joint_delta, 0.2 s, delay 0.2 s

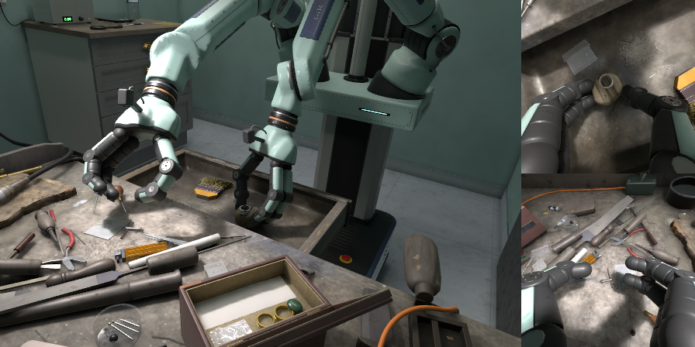R joints -22 79 -44 46 53 27 50, 974 -62 140, 71 20 -68, 14 -98 -14, 49, tips 0 -37 159, 15 35 161, -15 35 161. L joints -35 64 -32 92 26 11 61, 734 40 37, 43 -7 -90, -31 -95 -8, 45, tips 0 34 176, 15 -33 178, -15 -34 178. Torso joints 449. Camera 1310 371 453, -78 -43 -45, -51 86 6

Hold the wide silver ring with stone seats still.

R500500500500500500500499t500499500i500500500m500500500 L506507506498503491500485t500492498i500507499m500507499
